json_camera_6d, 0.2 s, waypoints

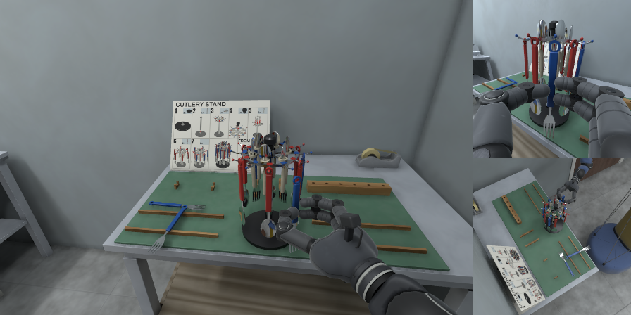R 128 108 517, -37 -37 85, 93 -20 31, 6, tips 0 -15 159, 15 13 160, -15 13 160. Base. Camera 504, -5 -89 -44
{"arm": {"position": [0.128, 0.108, 0.517], "rotation": [-0.061, -0.907, -0.416, 0.928, -0.205, 0.310], "gripper": 0.006, "thumb": [0.000, -0.015, 0.159], "index": [0.015, 0.013, 0.160], "middle": [-0.015, 0.013, 0.160]}, "base": [0.000, 0.000, 0.000]}

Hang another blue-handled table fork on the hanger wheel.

{"arm": {"position": [0.127, 0.099, 0.518], "rotation": [-0.067, -0.910, -0.410, 0.928, -0.208, 0.309], "gripper": 0.000, "thumb": [0.000, -0.009, 0.156], "index": [0.015, 0.008, 0.158], "middle": [-0.015, 0.008, 0.158]}, "base": [0.000, 0.000, 0.000]}
